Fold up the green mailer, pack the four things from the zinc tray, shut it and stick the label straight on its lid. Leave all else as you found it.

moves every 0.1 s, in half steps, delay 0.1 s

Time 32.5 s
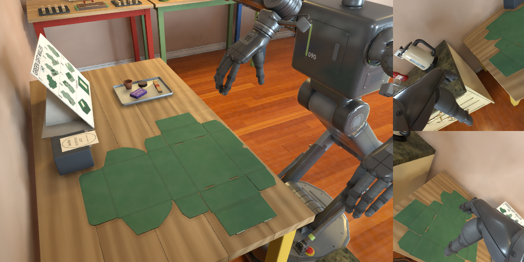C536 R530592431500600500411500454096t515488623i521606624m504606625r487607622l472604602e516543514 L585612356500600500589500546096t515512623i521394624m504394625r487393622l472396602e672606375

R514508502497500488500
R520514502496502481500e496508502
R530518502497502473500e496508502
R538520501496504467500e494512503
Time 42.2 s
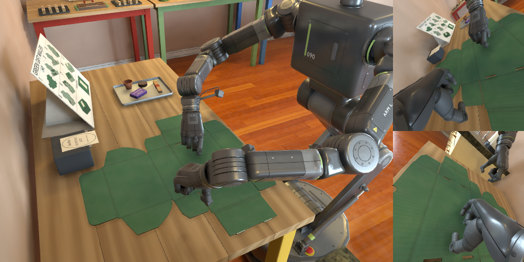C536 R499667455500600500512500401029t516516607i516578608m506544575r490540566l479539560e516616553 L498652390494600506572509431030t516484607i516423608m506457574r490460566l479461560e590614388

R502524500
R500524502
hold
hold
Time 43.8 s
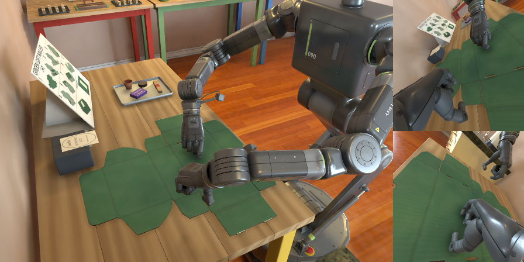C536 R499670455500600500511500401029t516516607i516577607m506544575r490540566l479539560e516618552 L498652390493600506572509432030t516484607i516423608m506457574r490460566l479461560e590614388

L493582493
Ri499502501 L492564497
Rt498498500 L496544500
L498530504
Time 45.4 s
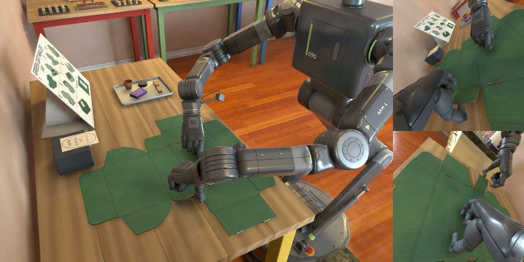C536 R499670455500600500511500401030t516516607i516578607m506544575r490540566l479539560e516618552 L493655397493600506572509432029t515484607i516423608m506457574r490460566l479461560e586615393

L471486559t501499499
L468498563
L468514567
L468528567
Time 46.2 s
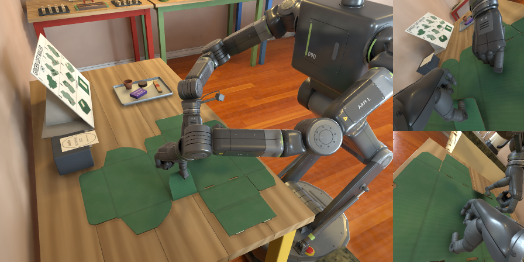C536 R499670455500600500511500401030t516516607i516578608m506544575r490540566l479539560e516618552 L480661422494600506572509432028t517483606i516423608m506457574r490460566l479461560e576615406

L494546513
Lt500502500
Ri499501501 L500506502t499502500
L500496500
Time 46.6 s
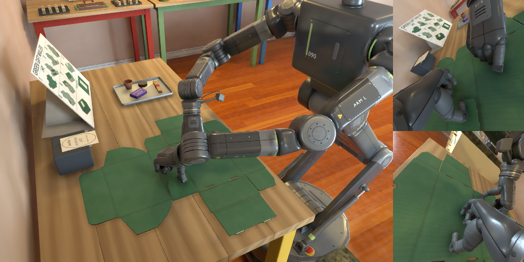C536 R499670455500600500511500401030t516516607i516578608m506544575r490540566l479539560e517618552 L479667424493600506573509432029t516484607i516423608m506457574r490460566l479461560e574616411

L504460498
Ri499500501 L511422495t500501500e517494460
L527408491
L548426488t500499500
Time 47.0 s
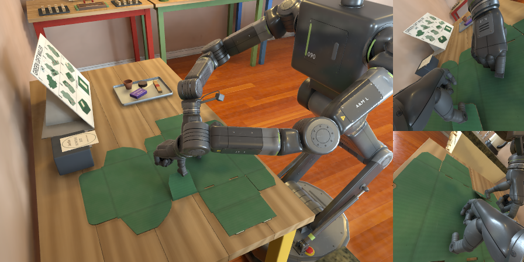C536 R499670455500600500511500401030t516516607i516578608m506544575r490540566l479539560e516618552 L480657424493600506572509432030t516485607i516423608m506457574r490460566l479461560e575616407

Rt499499500 L572454485
L591478481
L603494480
L607498481
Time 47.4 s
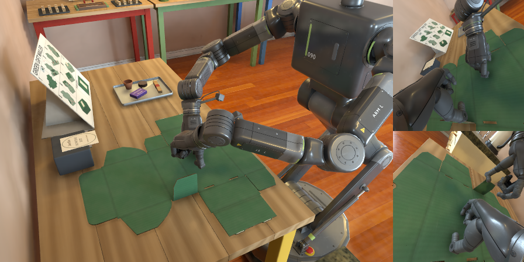C536 R499670455500600500511500401030t516516607i516578608m506544575r490540566l479539560e516618552 L495649421493600505573509432029t516484607i516423608m506457574r490460566l479461560e587620396

L609498481
L609500481
L607500481
L607504481
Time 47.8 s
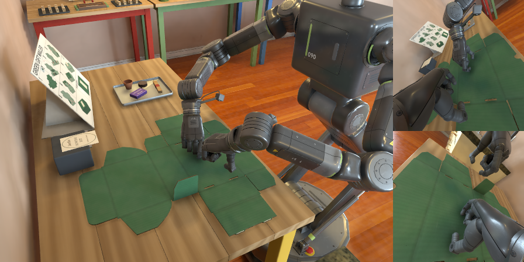C536 R499670455500600500511500401030t516516607i516578608m506544575r490540566l479539560e516618552 L517649417493600505573509432029t516484607i516423608m506457574r490460566l479461560e606627387

L601514484
L594528489
L581550498500500498500
L572566503
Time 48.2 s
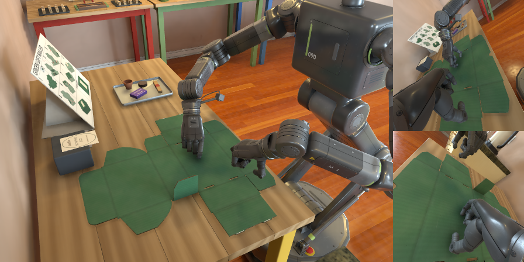C536 R499670455500600500511500401030t516516607i516578608m506544575r490540566l479539560e516618552 L537653414493600506573509432029t516484607i516423608m506457574r490460566l479461560e626629381

L558572505
L544566505
L526554505
L509538507
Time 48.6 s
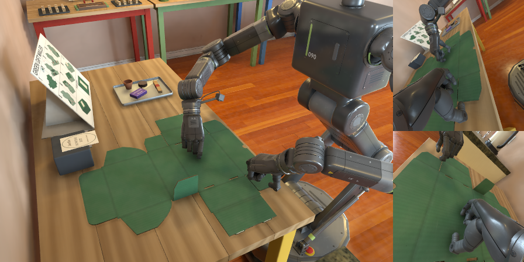C536 R499670455500600500511500401030t516516607i516578608m506544575r490540566l479539560e516618552 L549667415493600506573509432029t516484607i516423608m506457574r490460566l479461560e642631382

Rt500500501 L495518511
L490506517
L490492513
L495484507
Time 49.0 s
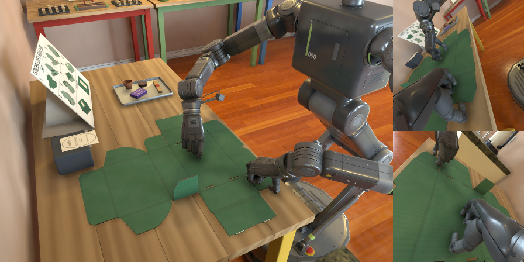C536 R499670455500600500511500401030t516516607i516578608m506544575r490540566l479539560e516618552 L549670417494600505573508432030t515485607i516423608m506457574r490460566l479461560e643632383

Rt500501500i500501500 L495472507
L493464511t501498499
L490456517
Ri500500501 L487452523t502497498
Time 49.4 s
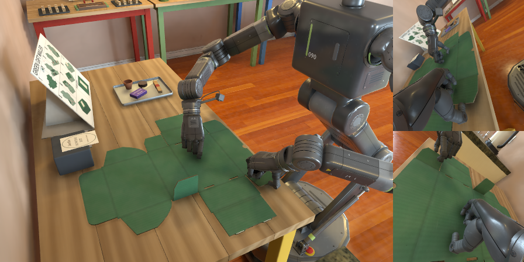C536 R499670455500600500511500401029t516516607i516579607m506544575r490540566l479539560e516618552 L548665418494600505573508432031t515486608i516423608m506457574r490460566l479461560e641632383

Rt500499500 L482452532
Ri500499501 L479456542
L474464549t501497498
L471474553
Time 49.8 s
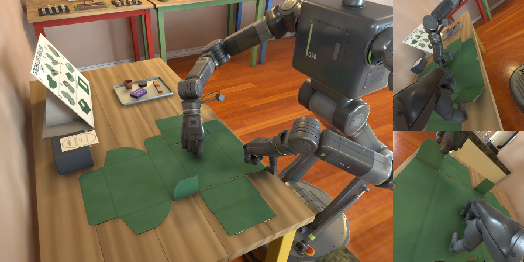C536 R499670455499600500511500401029t516516607i516578607m506544575r490540566l479539560e516618552 L545655424493600505573508432029t516484607i516423608m506457574r490460566l479461560e635631382

L469486559
L468498563
L466514564
L464526566t499503501
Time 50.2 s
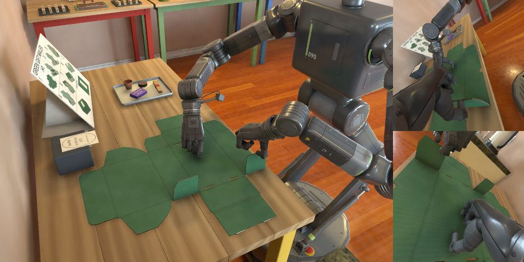C536 R499670455500600500511500401029t516516607i516578607m506544575r490540566l479539560e516618552 L540651435494600505573508432026t517480605i516423608m506457574r490460566l479461560e625633385

L466540564
L469552561t499503501
L476566546
L484568528t500502500
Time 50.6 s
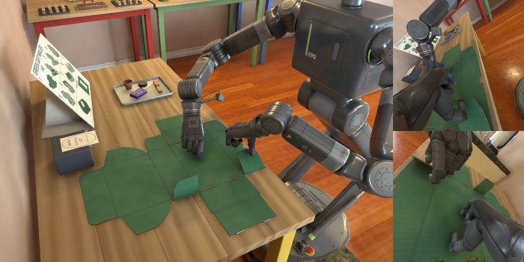C536 R499670455500600500511500401029t516516607i516578607m506544575r490540566l479539560e516618552 L533661448494600506573508432029t516484607i516423608m506457574r490460566l479461560e618639394

L494546513
L498516504
L500506502
L498502502
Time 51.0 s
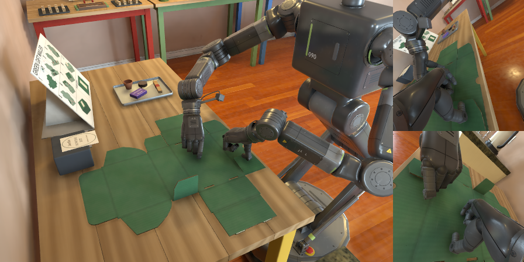C536 R499670455499600500511500401029t516516607i516578607m506544575r490540566l479539560e516618552 L532667450494600505573508432030t516484607i516423608m506457574r490460566l479461560e618641397

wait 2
Lt501500500
hold
Lt501499499
L502480498
Rt501499501 L503440494
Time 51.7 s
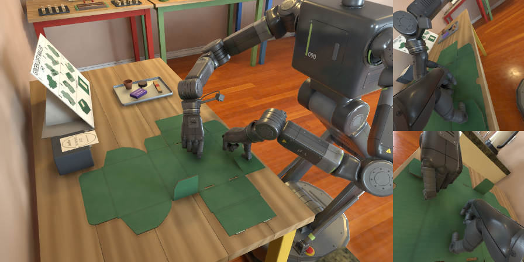C536 R499670455500600500511500401029t516516607i516578607m506544575r490540566l479539560e516618552 L532667450494600505573508432030t516484607i516423608m506457574r490460566l479461560e617641397

L502412482
L504412466
L506436446
L508460420e518474464
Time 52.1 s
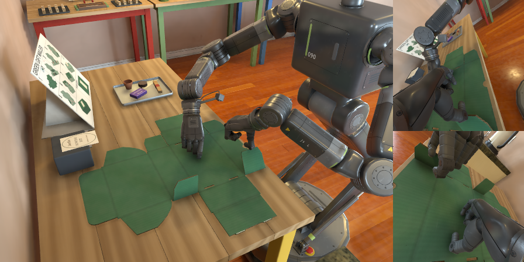C536 R499670455500600500511500401029t516516607i516578607m506544575r490540566l479539560e516618552 L533652446493600505573509432029t517483607i516423608m506457574r490460566l479461560e614637393

L508480404t500501500
L509492394
Rt500499500 L507494392
L507496394
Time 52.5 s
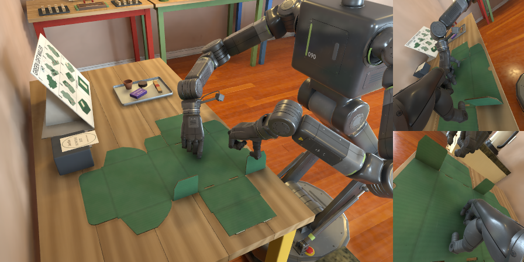C536 R499670455500600500511500401029t516516607i516578607m506544575r490540566l479539560e516618552 L534647427493600506573509432029t517484607i516423608m506457574r490460566l479461560e620632385

L506500396
L504510398
Ri499500501 L502522403
L499536407
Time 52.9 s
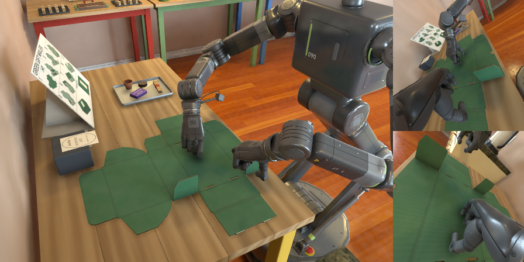C536 R499670455500600500511500401029t516516607i516578607m506544575r490540566l479539560e516618552 L536648406493600506573509432029t517484607i516423608m506457574r490460566l479461560e626627379

L496550413
L494564417
L492566429
L493564439
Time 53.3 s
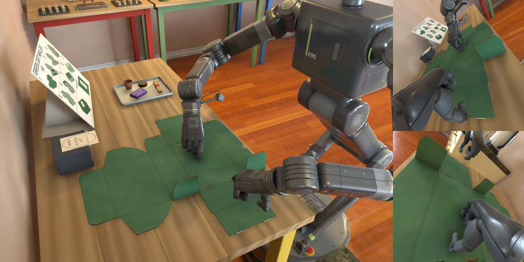C536 R499670455500600500511500401030t516516607i516577608m506544575r490540566l479539560e516618552 L535659388494600506573509432029t517484607i516423608m506457574r490460566l479461560e628626378

L495552459
L496542479
L496526502
L492510515
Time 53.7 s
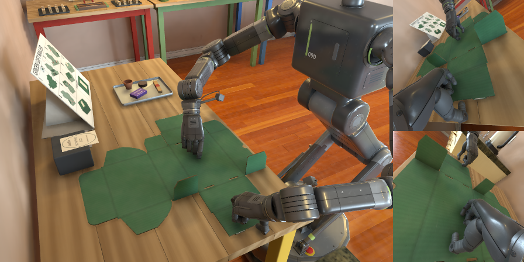C536 R499670455500600500511500401030t516516607i516577608m506544575r490540566l479539560e516618552 L534669381494600506573509432029t517484607i516423608m506457574r490460566l479461560e626627380

L490492519
Rt500499501 L492476513t499500500
L493460511
Ri499501501 L492450515t500498499
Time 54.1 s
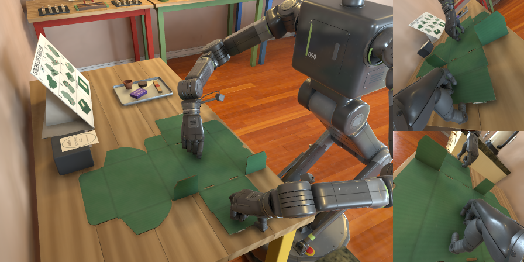C536 R499670455500600500511500401030t516516607i516577608m506544575r490540566l479539560e516618552 L533668383494600506573508432031t516486608i516423608m506457574r490460566l479461560e625627380

L487446521
L484446528t501497499
R502516504 L482450534t501496498
Ri499502501 L479456538
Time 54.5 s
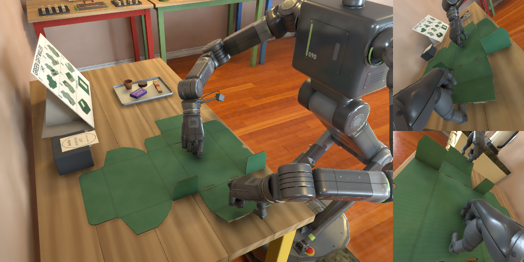C536 R499670455499600500511500401030t516516607i516577608m506544575r490540566l479539560e516618552 L531657386493600505573508432031t516486608i516423608m506457574r490460566l479461560e624625379

Rt499500500 L492482513
L516514466
L531554439t500501501
L524582453t500502501
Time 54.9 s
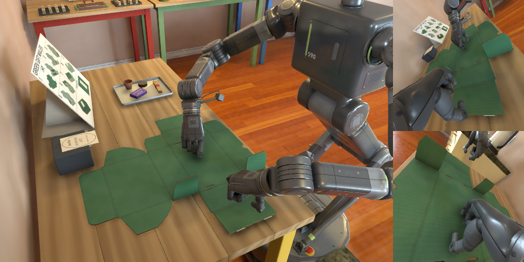C536 R499670455500600500511500401029t516516607i516578608m506544575r490540566l479539560e516618552 L532656385494600506573508432027t516482606i516423608m506457574r490460566l479461560e623624378

L508580485
L493550511
L487508523
L489480523
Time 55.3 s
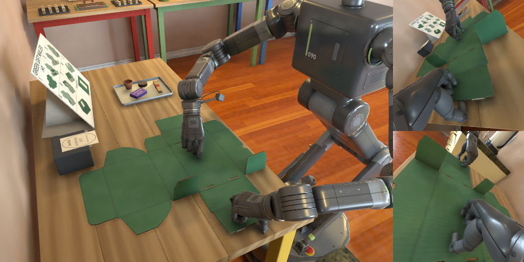C536 R499670455500600500511500401030t516516607i516578608m506544575r490540566l479539560e516618552 L533669382494600506573509432029t516484607i516423608m506457574r490460566l479461560e625628380

Rt498500500 L490460519t500499500
L489448521t500498499
L487440527
L484438532t501498499
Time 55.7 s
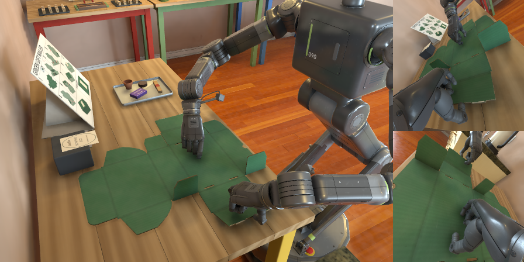C536 R499670455500600500511500401030t516516607i516577608m506544575r490540566l479539560e516618552 L532661385493600506573509432031t515485608i516423608m506457574r490460566l479461560e624626380

L480438536t501498499
L479440542
L476442546t501498499
Ri499502500 L474446549
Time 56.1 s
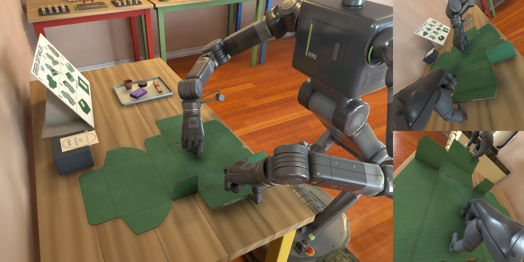C536 R499670455500600500511500401030t516516607i516578608m506544575r490540566l479539560e516618552 L529649392493600506573509432029t516484607i516423608m506457574r490460566l479461560e621624378

L471450553
Rt499500501 L471456557
Ri499502501 L471468559
L466478564t500501500
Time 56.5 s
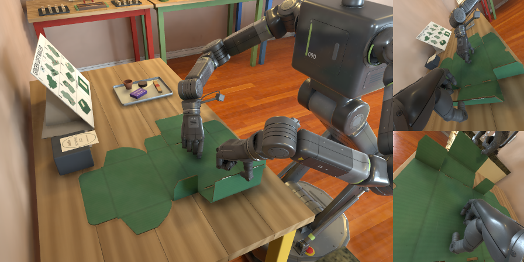C536 R499670455500600500511500401029t515517607i516578607m506544575r490540566l479539560e516618552 L523640402494600506573508432028t516483606i516423608m506457574r490460566l479461560e614622379

L464490568
Ri499501501 L463498570
L473486553
Rt499499501 L487454525
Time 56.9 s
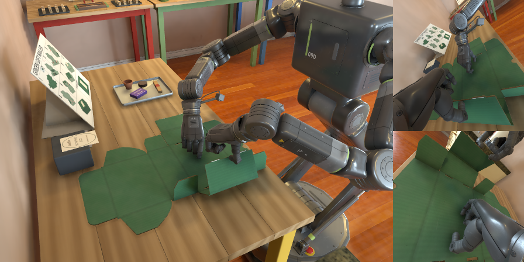C536 R499670455500600500511500401029t516517607i516579607m506544575r490540566l479539560e516618552 L516638416494600506573508432029t516484607i516423608m506457574r490460566l479461560e605623384

L498426500
L503416490
Rt498498501i499500502 L503436492
L502466496
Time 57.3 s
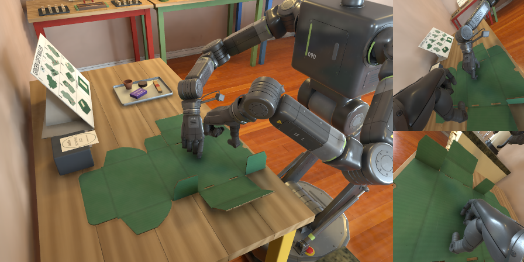C536 R499670455500600500511500401029t516516607i516578607m506544575r490540566l479539560e516618552 L516624417493600506573509432029t516484607i516423608m506457574r490460566l479461560e600618383

hold
L500498498
hold
Ri500501501
Rt498500500
Ri500502500 L498500500
Rt497500500 L498502502
hold
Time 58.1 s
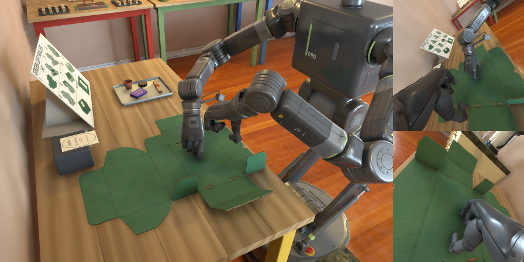C536 R499670455500600500511500401030t515516607i516577608m506544575r490540566l479539560e516618552 L516622416494600506573509432029t516484607i516423608m506457574r490460566l479461560e599616382

hold
hold
R492490513 L475528521498506498500t499506506i499495506
R481464526 L452556545495512495500t499510513i499489515
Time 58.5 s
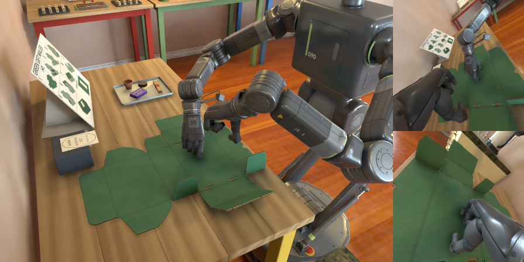C536 R499670455500600500511500401030t515516607i516578607m506544575r490540566l479539560e516618552 L516622417494600506572509432029t516484607i516422608m506457574r490460566l479461560e599616383

R459438539t501500500 L442574560493516493500t499513516i499484516
R446432550498498500500i500499500 L449570556493514493500t498517512i500483511
R428444548496500500500t503500500 L462570546495512495500t500513506i500488504
R411460540494500499500 L472574533494508497500t501508501
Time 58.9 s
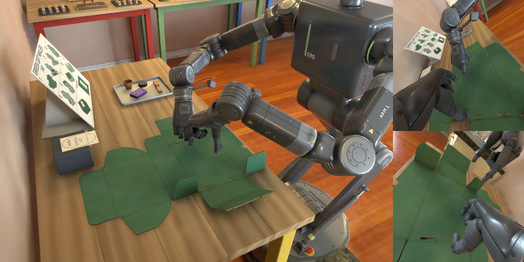C536 R490659463500600500512500401030t514516607i516579608m506544575r490540566l479539560e515613557 L505637427499600502565502424057t514501624i515402625m506457574r490460566l479461560e590618391

R400474528492500499500 L484578518498506500500t501504500
R394480524492500499500 L493578507
R390484523492500499500 L498578502500500500500
R401486522494500499500 L502572500
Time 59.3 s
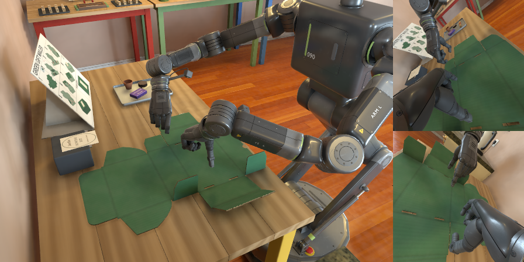C536 R469654469501600494512494401030t516516607i516578608m506544575r490540566l479539560e512609556 L501653431500600500563500422065t515508624i515399625m506457574r490460566l479461560e588622397

R436490514496500502500 L502560500498500500500
R477494505 L502542500496500500500
R500498502 L502530500494500497500
L504526502495500495500
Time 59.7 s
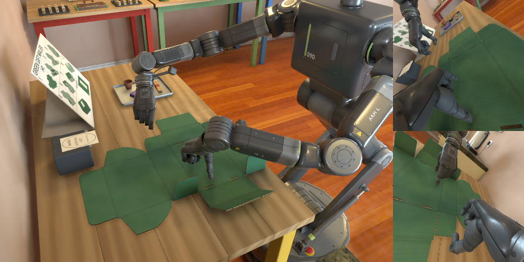C536 R458653471501600491512491401030t516516607i516578608m506544575r490540566l479539560e510607548 L501665431501600498563498422065t515507624i515399625m506457574r490460566l479461560e589626399

L502526500495500495500
L502532500495500495500
L504534498
L504534498
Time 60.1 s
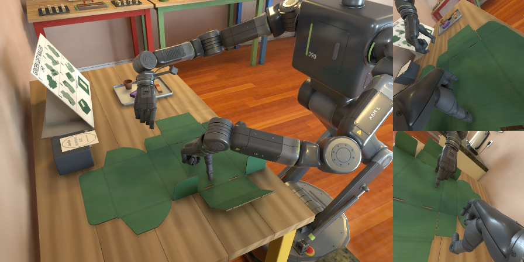C536 R458653472501600491512491401030t516516607i516578608m506544575r490540566l479539560e510606548 L501666431501600498562498422064t515507624i515400625m506457574r490460566l479461560e588626400

hold
hold
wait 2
R494502499 Lt499500500
hold
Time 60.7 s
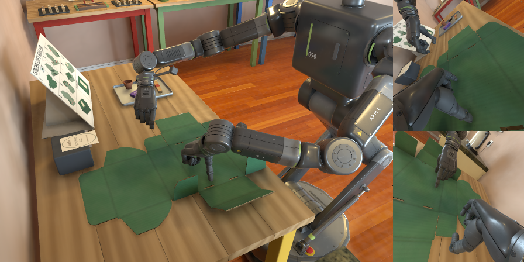C536 R458653471501600491512491401030t516516607i516578608m506544575r490540566l479539560e510607548 L501666431500600499562499422065t515508624i515399625m506457574r490460566l479461560e589626400

Lt499499500
hold
hold
R490536499
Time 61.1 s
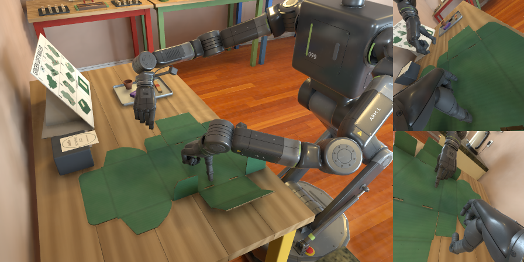C536 R458653471501600491512491401030t516516607i516578608m506544575r490540566l479539560e510607548 L501666431500600499562499422065t515508624i515399625m506457574r490460566l479461560e589626400

R484570498
R484582498 Li501499500
R488564499
R492546497
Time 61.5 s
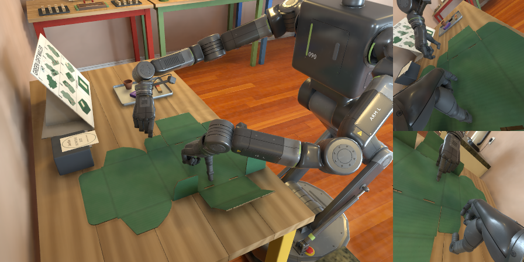C536 R456663471501600491512491401030t516516607i516578608m506544575r490540566l479539560e511610542 L501666431500600499562499422065t515508624i515399625m506457574r490460566l479461560e589626400

R497532496 Lt499498500
R501516490e499498490
R506504485
R506496487
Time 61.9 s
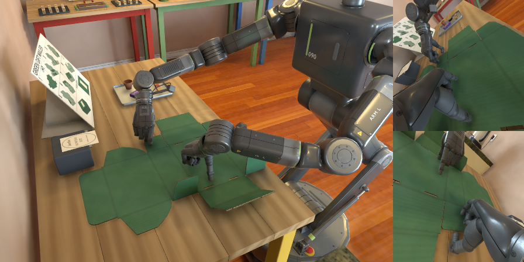C536 R456670470501600491512491401030t516516607i516578608m506544575r490540566l479539560e512611538 L501666431500600499562499422065t515508624i515399625m506457574r490460566l479461560e589626400

R503488492 Li500499500
R501474492t501501499
R503464490t501502499 Lt500499501
R506456483
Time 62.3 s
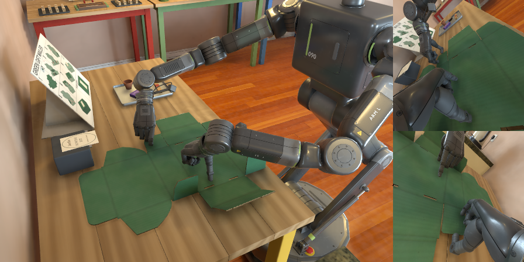C536 R456668469501600492512492401031t515515608i516578608m506544575r490540566l479539560e512610539 L501666431500600499562499422064t515507624i515400625m506457574r490460566l479461560e589626400

R511452475
R514452465t502503499
R519456458
R524464451t502503499 Lt500495501i500503501m500500499r500500498l500499499
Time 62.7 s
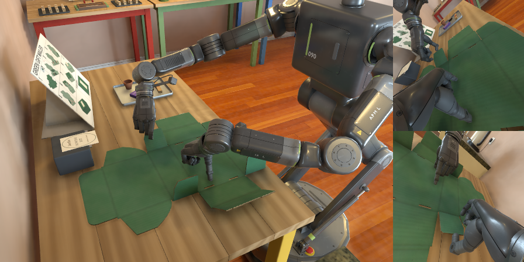C536 R458659466500600492511492401031t515515607i516578608m506544575r490540566l479539560e511608541 L501666431500600499562499422064t515507624i515400626m506457574r490460566l479461560e589626400

R527474445t501503499 Lt500490502i500508502m500500497r500500497l501500497
R529490441t501502499 Li500509502
R530502435 Li501508502m500500497r500500497l501499497
R532516433e504504464 Lt501495501i501506501m500500497r500500497l501499497
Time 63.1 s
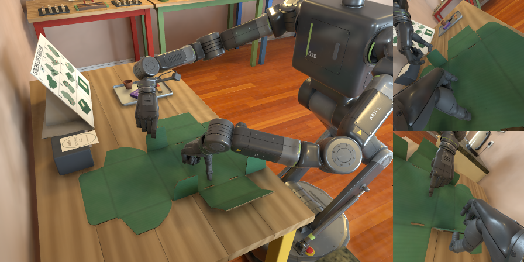C536 R463651456500600491512491401028t516518606i516578608m506544575r490540566l479539560e510606538 L501666431500600499562499422060t514504625i514401626m506456572r490460564l479461557e589626400

R533530429t500498500e507508459 Lt501496501m500500497r500500497
R532542431t500498500 Li501505501m500500497r500500497l500500498
R529554439 Lt500498500m500500497r500500497l500500498
R521568456t499498500 Lt500499500i500504501r500499498l500499499
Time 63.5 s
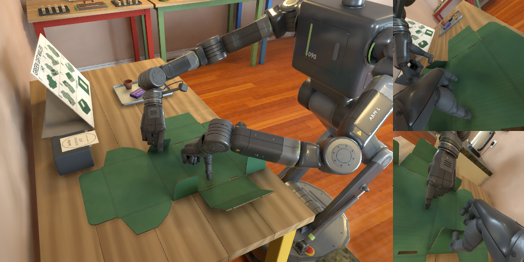C536 R469656443501600492512492401028t517518606i516578608m506544575r490540566l479539560e511607529 L501666431500600499562499422059t515503626i515400625m506456569r490460561l479460554e589626400

R512570471 Lt500501500i500503501r499498500l500499500
R504546486t499498500 Lt500502500i500502501m500500501r499499501l500500502
R501516494 Lm500500503r500500502
R500508500 Li500501500r500500503l500501503
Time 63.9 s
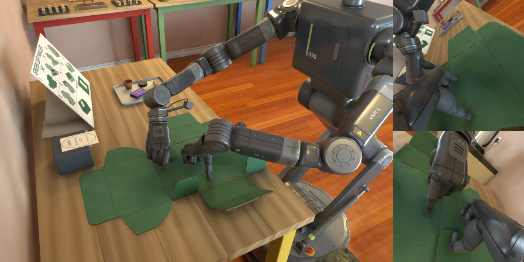C536 R473667436501600491511491401029t516516607i516578608m506544575r490540566l479539560e515611522 L501666431500600498562499422060t515503626i515400626m506456567r490459560l479459554e588626400

R500498500 Lt501498500i501505501r500500502
R500464504 L504532498t501493501i501509502m500500499r500499499l500500499
R501424512 Lm500500497r500500497
R507408527e475470557 Lt500494501i500507501l501499498
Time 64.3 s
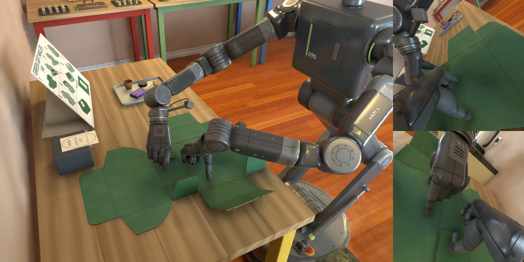C536 R473665436501600492512492401030t515516607i516578608m506544575r490540566l479539560e514611523 L500666431500600498562499422060t515504625i515402626m506456569r490459562l478460556e588626401

R517426544e479478572 Lt500496501i500504501m500500497r500499497l501499498
R530458566e489496591 Lt500497501i500503501m500499498
R538480583t501500500e497508606 Lt500499500i500502500
R545496592 Lm500500501r499500500
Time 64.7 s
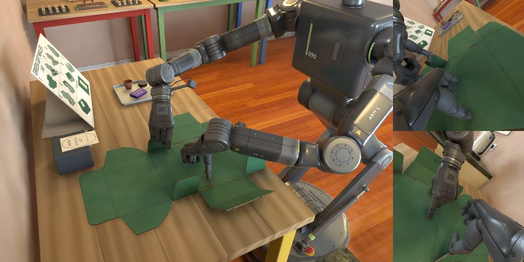C536 R476650444500600491512491401030t516516607i516578608m506544575r490540566l479539560e510607537 L500666432500600498562499422058t515502626i515403626m506456565r490458558l479459553e588626401

R545500596 Lt500496500i500506501m500500501
R547500598 Lm500500499r500500499l500500499
R547500598 Lt501497501i501503501
R547500596t499500500 Lt501499500i501501500m500500499r500499500l501500500
